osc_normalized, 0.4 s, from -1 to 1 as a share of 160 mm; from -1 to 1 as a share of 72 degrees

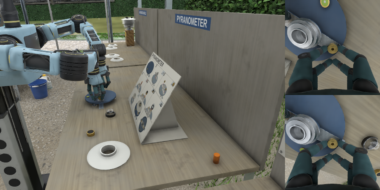R 374 -25 54, 1 0 -100, 49 -87 0, 22, tips 19 -19 131, 19 20 131, -19 7 127, -19 -7 127. L 407 122 53, -1 -1 -100, -54 84 0, 22, tips 19 19 131, 19 -19 131, -19 -7 127, -19 7 128. Base. Camera 436 -1040 498, 16 90 -41, 98 -19 -3

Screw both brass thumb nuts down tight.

[0.066, -0.049, -0.020, 0.092, -0.062, 0.587, 0.51, 0.000, -0.013, 0.001, 0.000, 0.010, 0.001, 0.000, 0.051, 0.014, 0.000, -0.053, 0.015, -0.084, 0.045, -0.016, -0.091, 0.050, 0.647, 0.51, 0.001, 0.019, 0.002, 0.000, -0.012, 0.001, 0.000, -0.040, 0.009, 0.000, 0.039, 0.008, 0.000, 0.000, 0.000]
